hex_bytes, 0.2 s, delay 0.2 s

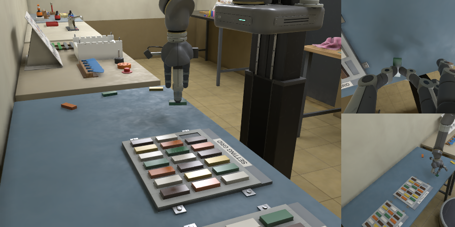R 22 338 1024, 2 100 4, -1 -4 100, 1, tips 0 -13 176, 30 105 172, 0 11 178, -30 104 172. Base. Camera 419, 0 37 93, 100 0 0

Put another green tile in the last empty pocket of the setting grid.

7CC5F37DE7DA8006FDFFF8008008008007EA806800800800800800800800800800
